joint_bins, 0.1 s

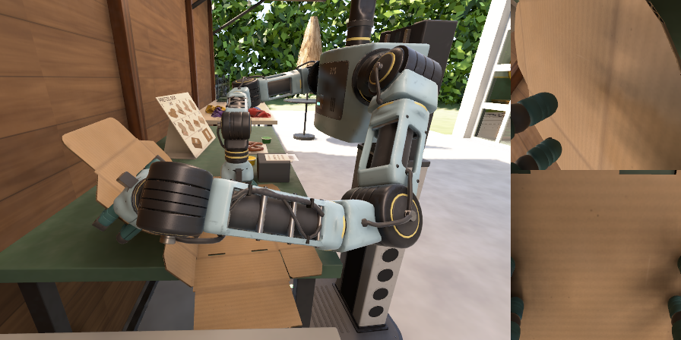R joints 80 -5 -100 80 82 -79 -97, 386 111 795, 0 0 -100, -100 -6 0, 112, tips 19 -66 131, 19 67 131, -19 66 131, -19 -66 131. L joints 21 34 9 84 92 -79 -117, 572 293 922, 50 -79 -37, 57 61 -55, 48, tips 19 32 116, 19 -32 116, -19 -32 116, -19 32 116. Torso joints 637. Base. Camera 408 702 1122, -11 -93 -35, -99 11 1

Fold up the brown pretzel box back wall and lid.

134 131 134 134 132 121 130 248 128 128 128 128 128 128 128 128 128 128 128 128 129 128 129 126 131 124 123 108 128 128 128 128 128 128 128 128 128 128 128 128 128 128 128 128
